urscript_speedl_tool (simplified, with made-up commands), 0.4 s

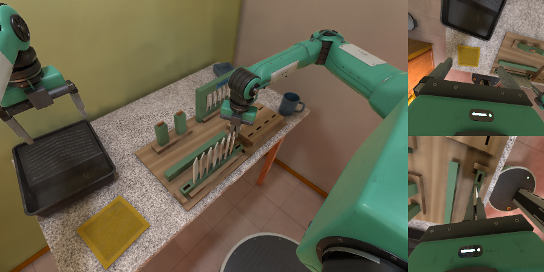R 126 546 520, 1 100 1, 95 0 -33, 4. L -329 349 348, 0 100 0, 69 0 72, 110. Camera 701, 2 74 68, 100 -3 0

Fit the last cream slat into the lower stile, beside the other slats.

right: speedl(in_tool([0.001, 0.001, 0.045, 0.00, 0.00, 0.00]), a=5)
right: rq_move(254)
left: speedl(in_tool([-0.001, 0.001, -0.001, 0.00, 0.00, 0.00]), a=5)
left: rq_move(0)
